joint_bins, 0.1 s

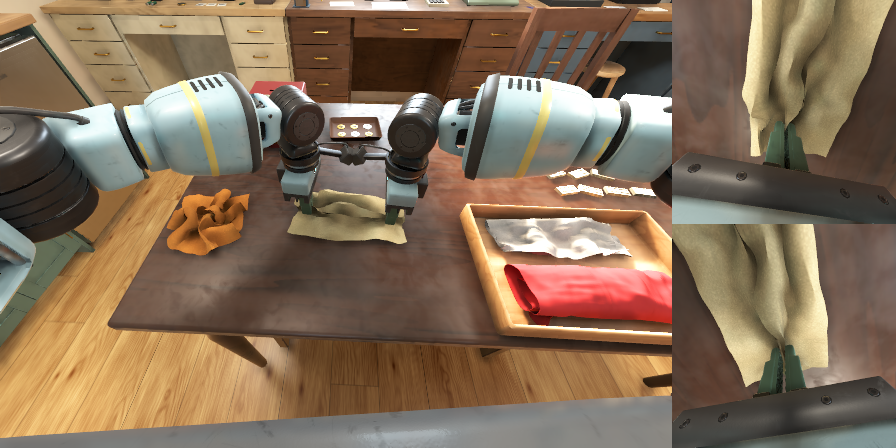R joints 129 29 -104 92 94 -78 -17, 557 -138 14, 0 1 -100, 98 -20 0, 6. L joints 126 11 -100 72 94 -81 -42, 593 40 14, 0 0 -100, -98 21 0, 2. Torso joints 290. Base. Head -3 52. Camera 224 -4 423, 61 -3 -79, -5 -100 0

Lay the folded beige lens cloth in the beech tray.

128 128 128 128 128 128 128 17 128 128 128 128 128 128 128 4 128 128 128 128 128 128
